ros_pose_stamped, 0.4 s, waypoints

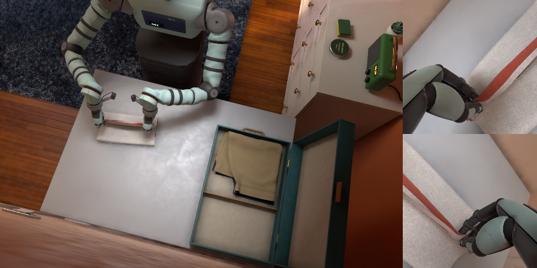R 549 -193 65, -22 -3 -98, 97 11 -22, 0, tips 10 36 103, 20 46 104, 3 48 105. L 523 17 64, -22 -2 -98, -97 -11 22, 0, tips 13 -34 104, 18 -46 105, 4 -45 104. Base. Camera 991 271 1495, -32 -1 -95, -21 98 7
right_pose: {position: {x: 0.5488, y: -0.1933, z: 0.0649}, orientation: {x: -0.663, y: -0.741, z: 0.083, w: 0.074}}
right_gripper: {position: 0.0000}
right_thumb: {thumb_x: 0.0104, thumb_y: 0.0360, thumb_z: 0.1029}
right_index: {index_x: 0.0199, index_y: 0.0460, index_z: 0.1040}
right_middle: {middle_x: 0.0026, middle_y: 0.0483, middle_z: 0.1047}
left_pose: {position: {x: 0.5231, y: 0.0169, z: 0.0635}, orientation: {x: 0.741, y: -0.662, z: -0.075, w: 0.082}}
left_gripper: {position: 0.0000}
left_thumb: {thumb_x: 0.0133, thumb_y: -0.0337, thumb_z: 0.1038}
left_index: {index_x: 0.0176, index_y: -0.0463, index_z: 0.1049}
left_middle: {middle_x: 0.0041, middle_y: -0.0450, middle_z: 0.1038}
base: {forward: 0.0000, left: 0.0000, turn_left: 0.000}

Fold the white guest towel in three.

right_pose: {position: {x: 0.5699, y: -0.1920, z: 0.0484}, orientation: {x: -0.658, y: -0.736, z: 0.118, w: 0.105}}
right_thumb: {thumb_x: 0.0168, thumb_y: 0.0622, thumb_z: 0.0884}
right_index: {index_x: 0.0159, index_y: 0.0295, index_z: 0.0960}
right_middle: {middle_x: 0.0036, middle_y: 0.0391, middle_z: 0.1004}
left_pose: {position: {x: 0.5441, y: 0.0199, z: 0.0478}, orientation: {x: 0.736, y: -0.658, z: -0.106, w: 0.120}}
left_thumb: {thumb_x: 0.0166, thumb_y: -0.0621, thumb_z: 0.0881}
left_index: {index_x: 0.0163, index_y: -0.0268, index_z: 0.0951}
left_middle: {middle_x: 0.0041, middle_y: -0.0376, middle_z: 0.0998}
base: {forward: 0.0002, left: 0.0000, turn_left: 0.000}
